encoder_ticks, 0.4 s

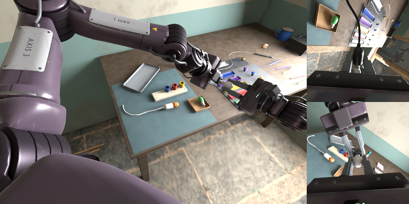R joints 40 36 -38 96 -42 6 -164, 602 5 230, 40 89 -22, 80 -22 56, 25. L joints 113 41 -119 107 -30 -12 45, 617 52 224, 62 -44 -65, 68 -12 72, 27. Torso joints 710. Camera 122 40 614, 54 33 -78, 52 -85 0
2508,2456,1614,3137,1573,2113,177,25,3337,2515,698,3261,1711,1916,2564,27,710

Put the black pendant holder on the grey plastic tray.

2529,2450,1580,3122,1596,2113,182,18,3336,2515,697,3261,1712,1915,2563,0,711
